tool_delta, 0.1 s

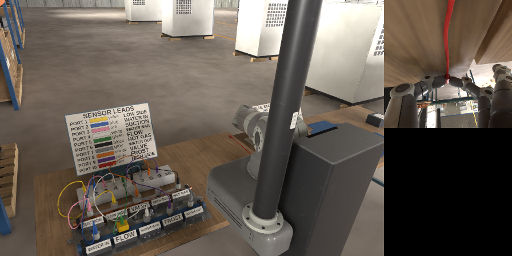R 546 885 1131, 33 78 -53, 91 -13 38, 6, tips 0 -17 158, 30 107 170, 0 12 161, -30 106 172. Base. Camera 898, 1 45 89, 100 -3 0

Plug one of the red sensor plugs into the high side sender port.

R494501491500500500494t500510494i500492505m500482488r500499500 B500500500
